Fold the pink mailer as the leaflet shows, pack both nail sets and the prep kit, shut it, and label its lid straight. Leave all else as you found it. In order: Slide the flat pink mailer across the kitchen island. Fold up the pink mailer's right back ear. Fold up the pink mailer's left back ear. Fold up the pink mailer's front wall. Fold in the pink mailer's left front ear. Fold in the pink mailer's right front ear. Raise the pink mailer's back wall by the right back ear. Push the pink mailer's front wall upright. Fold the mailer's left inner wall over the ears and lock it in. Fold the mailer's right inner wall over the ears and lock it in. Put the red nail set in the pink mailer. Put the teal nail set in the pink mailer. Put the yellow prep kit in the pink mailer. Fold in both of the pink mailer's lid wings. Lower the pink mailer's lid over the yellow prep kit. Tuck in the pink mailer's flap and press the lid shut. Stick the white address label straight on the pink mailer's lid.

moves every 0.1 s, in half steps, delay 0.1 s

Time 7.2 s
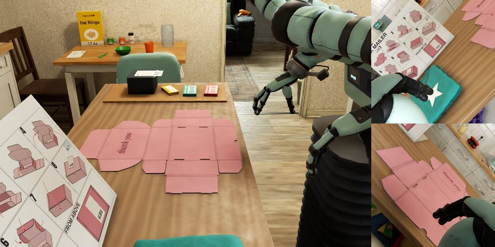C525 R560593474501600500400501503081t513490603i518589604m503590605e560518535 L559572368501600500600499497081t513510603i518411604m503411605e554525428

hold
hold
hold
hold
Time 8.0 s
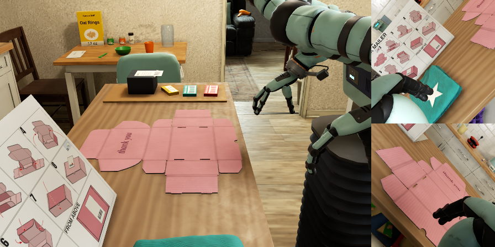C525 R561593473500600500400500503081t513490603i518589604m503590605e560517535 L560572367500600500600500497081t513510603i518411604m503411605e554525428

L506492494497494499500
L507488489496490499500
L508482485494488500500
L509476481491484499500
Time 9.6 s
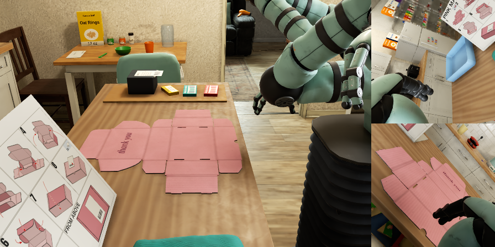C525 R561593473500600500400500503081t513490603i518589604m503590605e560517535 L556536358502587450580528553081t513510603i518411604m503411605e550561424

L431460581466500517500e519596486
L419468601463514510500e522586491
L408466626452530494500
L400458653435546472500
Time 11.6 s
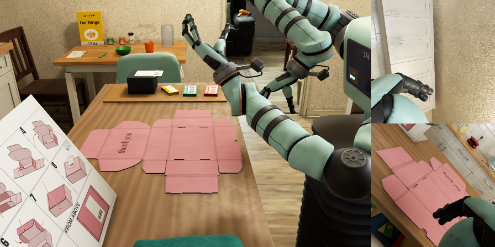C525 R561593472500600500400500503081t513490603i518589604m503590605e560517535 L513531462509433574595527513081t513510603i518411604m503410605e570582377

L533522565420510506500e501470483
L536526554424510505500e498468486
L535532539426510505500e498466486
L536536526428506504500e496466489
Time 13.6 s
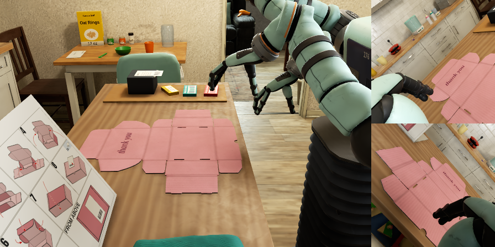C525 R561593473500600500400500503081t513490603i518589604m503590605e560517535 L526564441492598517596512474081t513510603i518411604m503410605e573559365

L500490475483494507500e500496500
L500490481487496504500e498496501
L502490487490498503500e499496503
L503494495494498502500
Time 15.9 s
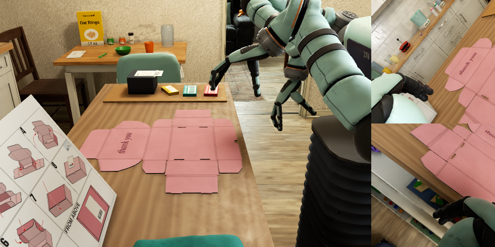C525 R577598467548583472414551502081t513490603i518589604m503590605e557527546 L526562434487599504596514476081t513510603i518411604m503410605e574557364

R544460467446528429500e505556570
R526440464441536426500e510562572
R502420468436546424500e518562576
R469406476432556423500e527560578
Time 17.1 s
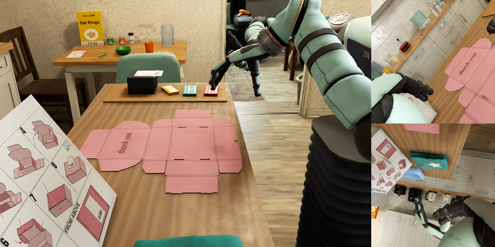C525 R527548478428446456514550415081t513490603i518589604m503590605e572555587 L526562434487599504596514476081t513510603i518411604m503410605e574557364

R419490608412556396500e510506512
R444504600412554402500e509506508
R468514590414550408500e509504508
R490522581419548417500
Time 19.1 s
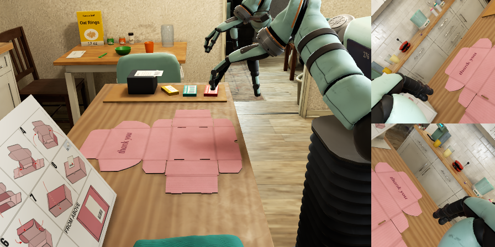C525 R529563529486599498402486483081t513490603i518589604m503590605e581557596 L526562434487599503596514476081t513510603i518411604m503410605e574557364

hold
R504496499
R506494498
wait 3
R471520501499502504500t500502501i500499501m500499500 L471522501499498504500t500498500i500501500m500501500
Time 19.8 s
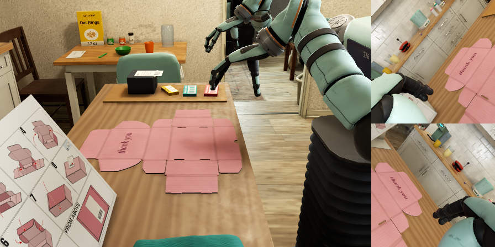C525 R529562529486599498402486483081t513490603i518589604m503590605e581557596 L526562434487599504596514476081t513510603i518411604m503410605e574557364

R440546502498502507500t500509503i500494502m500497501 L440546502501496508500t500491503i500506502m500503501
R425558503499504509500t500501500i500498501m500499500 L425558503503496510500t500496501i500503501m500501500
R425556501499504511500t500511502i500493502m500495500 L425558501503496510500t500498501i500504501m500502500
R429556501499504511500t500501500i500501500m500499500 L429556500502494512500i500502500m500504500e496572535
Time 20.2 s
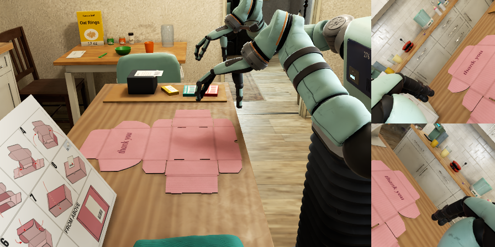C525 R518570529482598497403482485080t513494605i518585606m503588606e579567592 L515570435483598504596518478079t513505605i518414605m503412606e572567368

R431554501499504511500t500503500i500499500m500496500 L431554501502494512500t500496501i500499500m500501500
R431554501499506511500i500500499m500496500 L432554503502494512500t500483502i500505501m500504501
R429558501499506511500i500500499 L429556501502494512500t500497500i500498499m500504500
R427558502499504511500i500502499m500496500 L427558502501496510500t500501499i500498499
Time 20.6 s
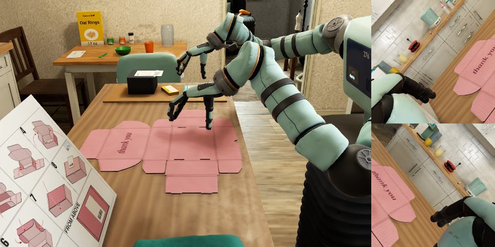C525 R502583529476597497404476488072t513497605i518581607m503584606e577579585 L499583435476597504595525483071t513500606i518419607m503415606e571580375

R427558502500504513500t500501499i500500498m500495500 L427558502501496510500t500505498i500498498m500503499
R429558500500504513500t500503500i500505499 L429558501502494512500t500501499i500501498m500504500
R430556499499504511500t500508501i500501500m500498500 L432558503502494512500t500495501i500498500m500502500
R435556500499504511500t500501500i500502499m500498500 L434558502501496510500t501480500i500507501m500508500
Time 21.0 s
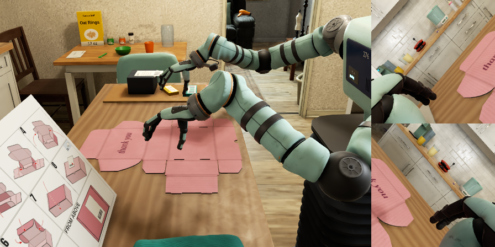C525 R483598529468595497406468491068t513500605i518582606m504578605e574587576 L480598435468595504594532487066t513500605i517422606m504421605e569588384

R442556502499504511500t500502499i500495499 L442556502501496510500t500498500i500501499m500503500
R463558501t500502500i500496500 L463556501m500502500
R484554501499502504500t501518499i500492501m500493499 L484552501t500501499i500496499m500502500
R496532501t499500500i500503499m500499500 L498532501501500504500t501484498i500503501m500506499
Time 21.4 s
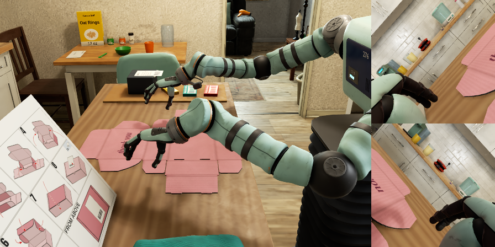C525 R472609529464593497407464493061t513503605i517578606m504577605e573590571 L470610435464593504592536489056t513493605i517424607m504425605e568591389

Rt500496500i500501499 Lt500503499i500501499m500499499
Ri500503498 Li500499499m500497500
Ri500499499 Li500497498
R502498499t500502500m500499500 Li500501499
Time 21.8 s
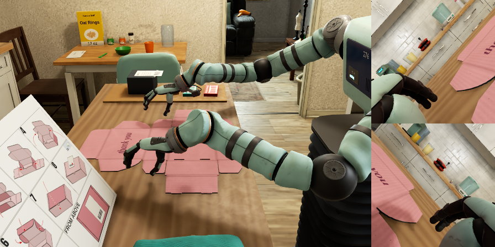C525 R472614529463593497407463494059t513505605i518578606m504575605e573592570 L469614435462593504592538489055t513492604i517424606m504426605e569593390

Rt500517499i500491501m500494499 Lt500502500i500502500
Rt500499499i500498500m500501500 L501496497
Rm500502500 L501494497
hold
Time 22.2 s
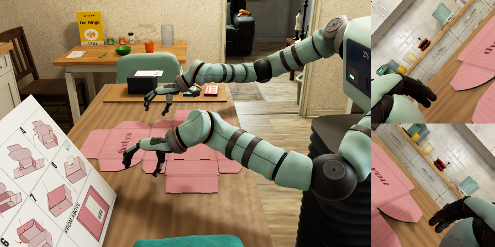C525 R472614529463593497407463494048t513512605i518573606m504572605e573592569 L469614435462593504592538489060t513497604i517424606m504424605e569593390

hold
Rt500498500i500501500
hold
R503498501 L503500501
R504502501 L505504503
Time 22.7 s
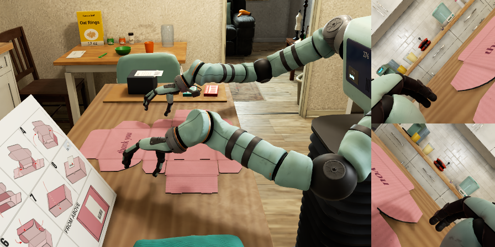C525 R472614529463593497407463494060t513503604i518575605m504575605e573592570 L469614435462593504592538489060t513497604i517424606m504424605e569592390

R506506500 L505506503
R506508500 L506506505
R506508500 L506506505
R507508502 L505506503
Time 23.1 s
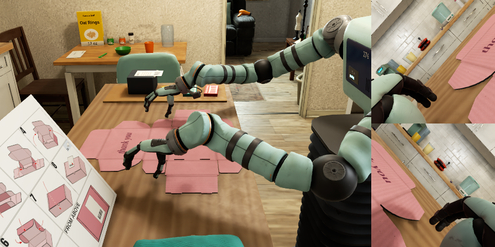C525 R472616529463593497407463494060t513503604i518576605m504575605e574593570 L469616435462593504592538489060t513497604i517424606m504424605e569593390

R507506502 L505508503
R505510503 L506508505
R500498500 L500498500
Rt499496500
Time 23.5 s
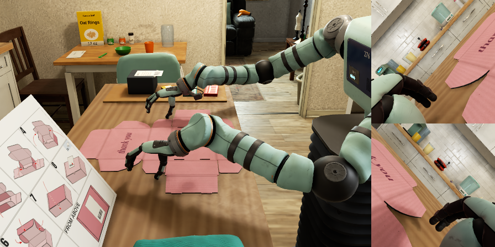C525 R473617530463593497408462494057t513506604i518576605m504575605e575593570 L470617436462592504592538489058t512495604i517424606m504424605e570594391

Rt499495500 Lt501503500
hold
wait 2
R504500499t499496500 L504498501
R512502492501502502500 L513500508
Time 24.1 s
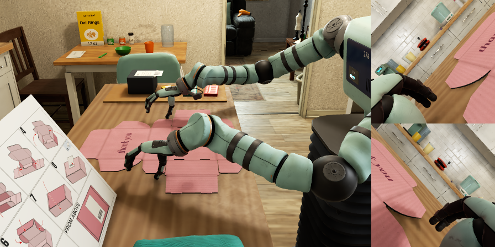C525 R473617529463593497407463494059t513504605i518576605m504575605e575593570 L470617436463593504592538489060t512496604i517424606m504424605e569594391

R525504486 L523502518
R542504487t501495500 L536502516t501503501
R556504493t502493500 L549502510
R562504497 L558502503t502506500
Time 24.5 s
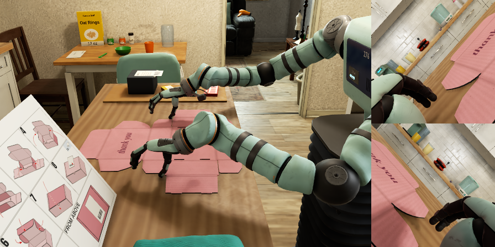C525 R478617527462593498408462495056t511507605i518576605m504575605e577596570 L474617438462593504592538489057t512494605i517424606m504424605e571596390

R562504497t503491499 L563502499t502508499
R563504495t503490499 L563502499
R564504497t503489499 L562502497t503509499
R564504497t504489499e537516518 L563502499t503509499e535514476
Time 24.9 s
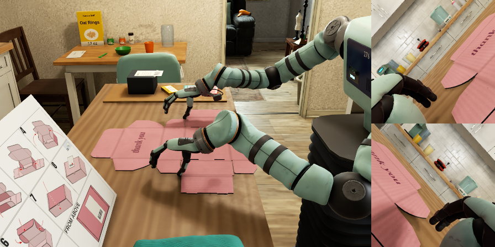C525 R491617527462592498408462495056t511506605i518576605m504575605e586602575 L487617439462592504592538489057t512494605i517424606m504424605e579602386

R564504497t504489498e537516518 L565502498t503509499e533514477
R564506497t504489498e538518513 L565502498t503509499
R558504498t504489498e535516512 L558502498
R528496502 L535500497
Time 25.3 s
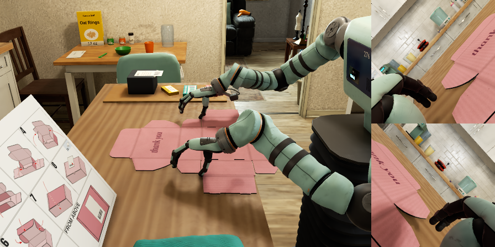C525 R506617526462593498408462495059t512504604i518576605m504575605e596606580 L502617438462592504592538489060t512497604i517424606m504424605e589606380

R498484507t503491499 L511492494
R490456507 L496458493
R494434506t499503501 L494426494t500501500
R499450504t498507501 L499444496t499496501
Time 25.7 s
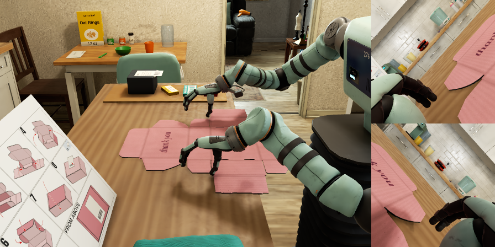C525 R506612527462593498408462495069t515494603i518576605m504575605e594604581 L504613437462593505592538489066t515503604i517424606m504424605e588605379

Rt498508501 Lt498494501
hold
Lt499497500
hold
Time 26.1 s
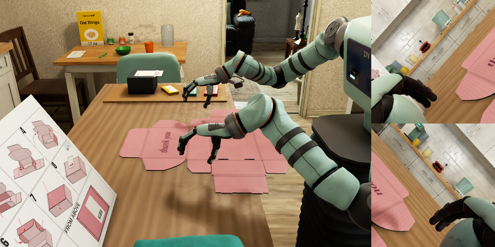C525 R506606528462593498408462495061t513502604i518576605m504575605e592602581 L504606437462593504592538489062t513498605i517424606m504424605e586603379

hold
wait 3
R502490499e499502490 L502492499e501500508
R502474499e506502473 L502474499e510500524
R504458499e515494460 L503458501e516492537
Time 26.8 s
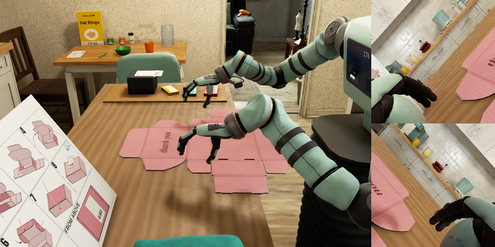C525 R506606528462593498408462495060t513503604i518576605m504575605e592602580 L503606437462593504592538489060t513497605i517424606m504424605e586603379

R506450500e516484457 L504450501e519482540
R504452501e516482457 L504452501e519480540
R502464499e516482457 L502464499e519480540
R499480498e515492460 L500480500e518492538
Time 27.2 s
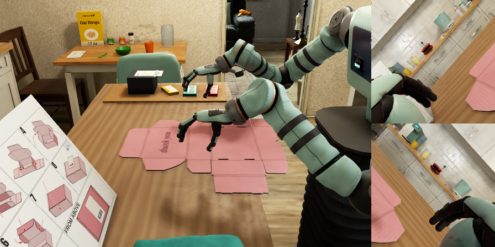C525 R507595528462592498408462495060t513503604i518576605m504575605e596599569 L504595437462592505592538489060t513497605i517424606m504424605e590599390

R498496501e509506468 L500496500e512506530
Le503510516
hold
hold
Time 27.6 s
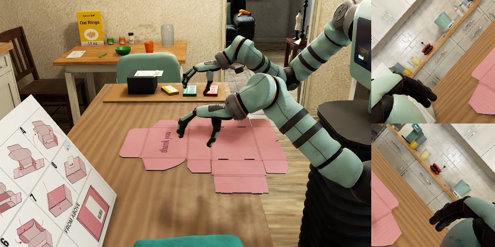C525 R506594528462593498408462495060t513503604i518576605m504575605e598600565 L503594437463593505592538489060t513497605i517424606m504424605e592600394

hold
hold
Le491482478
Le485470459
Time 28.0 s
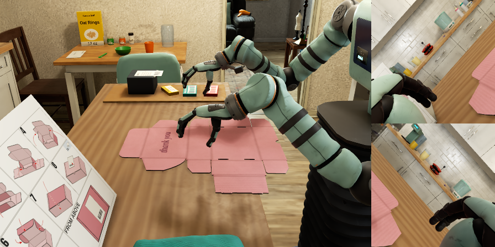C525 R506594528462593498408462495060t513503604i518576605m504575605e598600565 L503594437462593504592538489060t513497605i517424606m504424605e592600394

R502498499
hold
hold
L503496501
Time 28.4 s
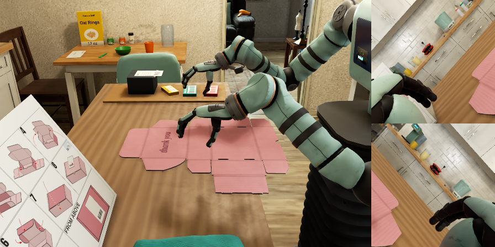C525 R506594528462593498408462495060t513503604i518576605m504575605e598600565 L503594436462593504592538489060t513497605i517424606m504424605e591596388

Re502510479
R502496499e504520459
Re504518459 Le496492495
hold
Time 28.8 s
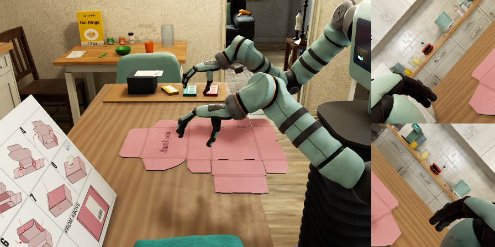C525 R506594528462593498408462495060t513503604i518576605m504575605e599603559 L503594437462593504592538489060t513497605i517424606m504424605e590596388

hold
hold
R504502499502486499500t499501500i500499500m500499500 L530510528495514491500t500501500i500499500
R505508494501470497500i501500500m500499500 L559522555493526483500t500502500i500498500m500499500
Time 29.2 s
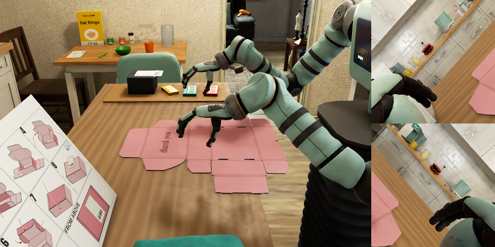C525 R506594528462593497408462493060t513503604i518576605m504575605e599603558 L504594437463593504592537488060t513497605i517424606m504424605e590596387

R505510494501464496500t500506500i500497500m500498500 L571526566492528482500
R505510496501462497500t500502500i500498500 L569526566491528480500t500502500m500498500
R507510496501462497500t500505500i500497500 L567526565491530480500
R507510496501464497500t500501500i500499500 L567526565491530480500t500502500i500499500m500498500
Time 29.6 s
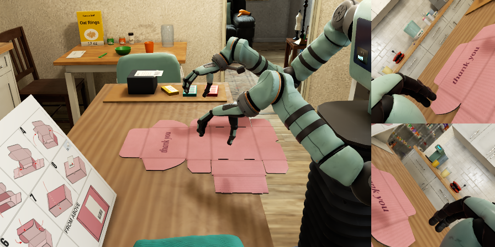C525 R507597526466594489412465468055t513506604i518573605m504574605e599600567 L519601451478597505591522466064t513499605i517423606m504423605e591597390

R505510494503464495500t500500501m500499500 L567526565491530480500
R506510494503464495500t500499500i500499500m500498500 L564528564493530479500i500498500m500498500
R509510495501462497500 L561530560494528481500t500501500
R508510498501462497500t500501500i500498500m500498500e489484512 L554532552493524483500
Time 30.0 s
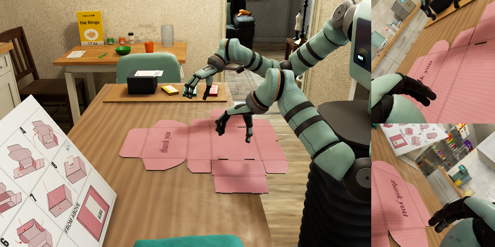C525 R508601525474595482426468441053t513507604i518572605m504572605e598594575 L535609467495600501582505443067t513501605i517421606m504421605e589599396

R508510498501464497500t500505500i500496500m500498500 L534542533497514490500
R507510496501464496500t500502500i500498500 L515550514499506498500
R509510495501464496500t500505500i500497500m500498500 L507534502500502506500
R508510498499466498500t500499500i500499500m500499500 L506514498502500512500
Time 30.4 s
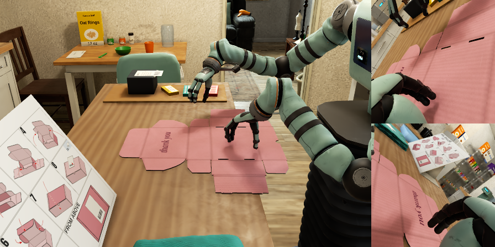C525 R510604524482596477444471423047t513510605i518569605m504570605e594590577 L539618472497600499578502438068t513501605i517421606m504420605e593602398

R507508502495474504500t500499500i500501500 L506504498503500516500
R506506505488482508500t500499500i500501500m500499500 L506502498501500516500
R504506507478490511500 L504504499500500513500
R501506510471496515500t500501500i500499500 L504504499501500510500
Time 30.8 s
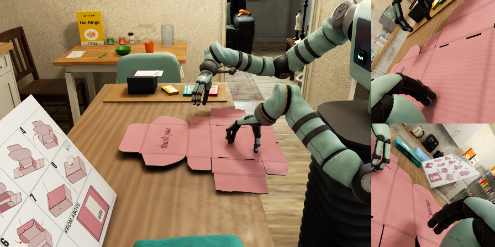C525 R511606525482593468457463418047t513509605i518569605m504569605e594591576 L540619472488599500578510438068t513501605i517421606m503420605e596603397

R500508513467500517500m500499500
R498508513467502517500
R499508511467500517500t500505500i500497500m500498500 Lt501499500
R499512509469500516500t500501500i500499500m500499500
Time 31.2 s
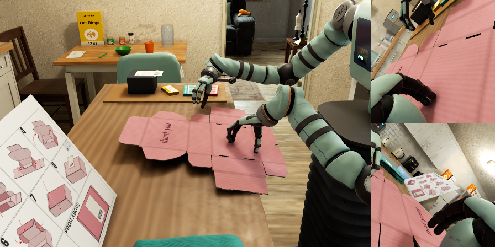C525 R510607527472579446463439430046t513510605i518568605m504568605e599597572 L540619472485599500577512438068t512501604i517421606m503420605e597604396

R499526503479500513500
R497538490488500508500
R493530477
R489516466 Lt502499500
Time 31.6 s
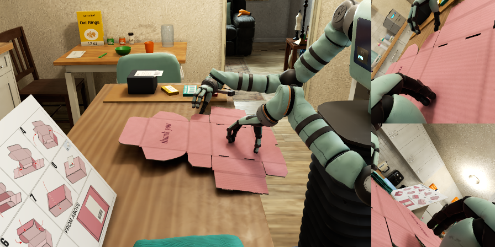C525 R509614526466568435469427440044t513511605i518567605m504568605e601602565 L540619472485599500577512438068t512501604i517421606m503420605e597604396

R487504460
R488498462
R494496475
hold
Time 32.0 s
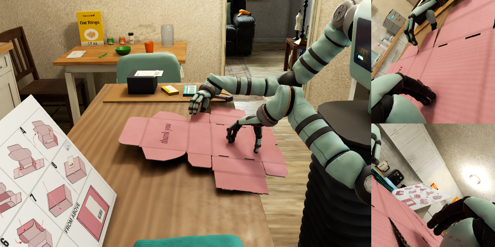C525 R506615518466568435469427439044t513511604i518567605m504568605e598602560 L540619472485599500577512438069t512501604i517421606m503420605e597604396

hold
hold
L502498499t502498501
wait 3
L502498499
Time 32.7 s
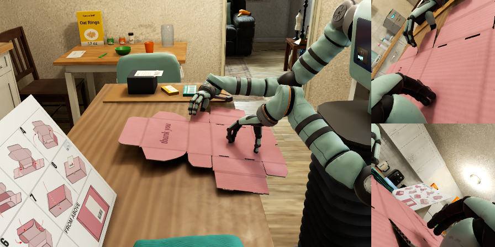C525 R506615518467568435469427439044t512511604i518567605m504568605e598602560 L540619472485599500577512438068t513501605i517421606m503420605e597604396

Rt501500500
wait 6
R501498497 L499500498499500490500t501501500i500497500m500498500
R499496496 L497502497500500479500t501502500
L497502497498500475500m500498500
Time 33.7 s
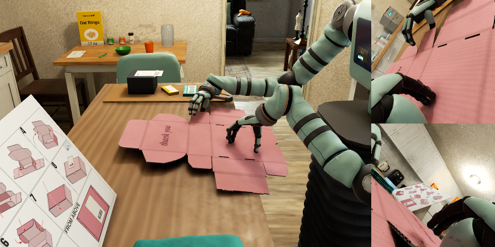C525 R506615518466568435469427439044t512511604i518567605m504568605e598602560 L540619472490599500578508438069t513501605i518419606m504420605e596604397

R501494496 L497500497498500475500t501503500m500498500
R502486493504498499500 L497500499499500477500t500503500
R500478487507494496500t501501500 L499500498498500482500m500498501
R498466473511490494500 L501502497498500488500t499500500
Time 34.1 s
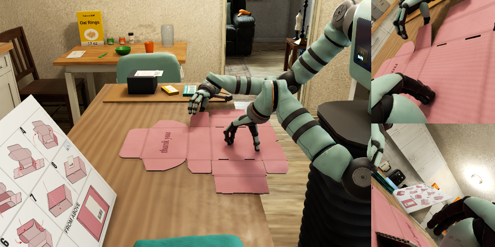C525 R506613517468570436469428437045t513510604i518567605m504568605e597602560 L540619472507600500578494438074t514504605i518417606m503418604e591601399

R497456459513488494500
R498464446513488494500t500502500
R497478438511488496500
R497496436511488496500 Lm500499502
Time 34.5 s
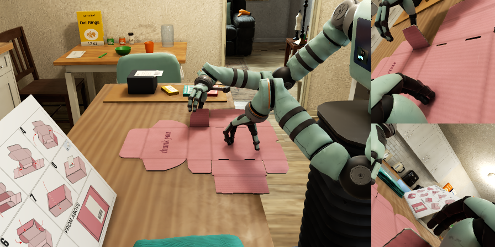C525 R505607505477577441473437428046t513509604i518567605m504568605e590597560 L540619472510600500578492438074t513504605i518417606m504418604e590600399

R497514438513488496500t500503500
R498532446513490496500
R499540456511490496500t500503500
R498528475
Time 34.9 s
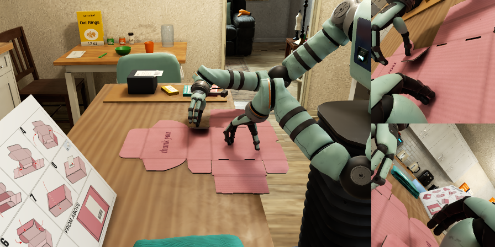C525 R505612495484583446477444421044t513511604i518567605m504568605e586595555 L540618472509600500578493438074t513504605i518417606m503418605e590600399

R499510492502498499500
R503494503
R502476512
R501454537t500498501
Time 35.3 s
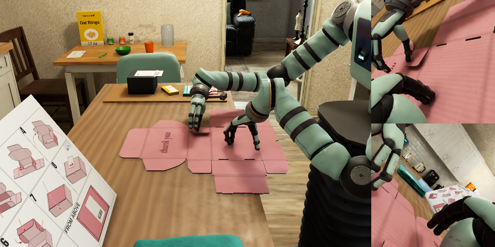C525 R505612494485584448478446419042t513513604i518567605m504568605e584593554 L540618472509600500578493438074t513504605i518417606m504418605e590600399

R505440561
R508440577t500498500
R506448580 L502508499
R503470549
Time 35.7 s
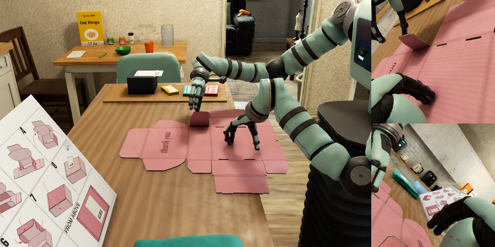C525 R506601508485584448478446419044t512511605i518567605m504568605e585591562 L540618472509600500578493438074t513504605i518417606m504418605e590600399

R501488516
hold
hold
hold
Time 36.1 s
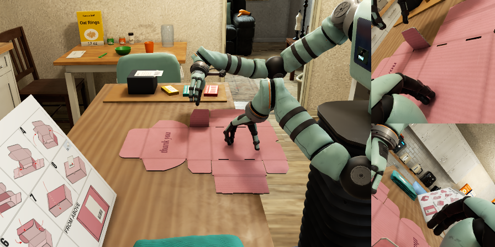C525 R506599512485584447478445419044t512511605i518567605m504568605e585589566 L540618472509600500578493438074t513504605i518417606m504418605e590600399

hold
hold
R499498498
Lm499498501
Lm499498500
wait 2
R528494495 L491476484500504500500t500499500m500501500
